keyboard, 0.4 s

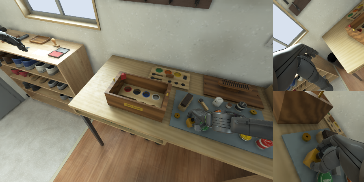R 291 585 302, 0 100 0, -12 0 99, 29, tips 13 19 104, 20 61 105, 6 61 105, -8 33 51, -18 33 46. L -453 250 389, 0 100 1, -31 1 -95, 81, tips 13 10 103, 18 -89 104, 3 -90 105, -11 -90 102, -24 -88 86. Base. Head 3 49. Camera 1503, 0 75 66, 100 0 0

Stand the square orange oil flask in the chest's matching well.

R> a14 r31 w7 q3 x15 ring 0 0 -1 little 0 0 -1
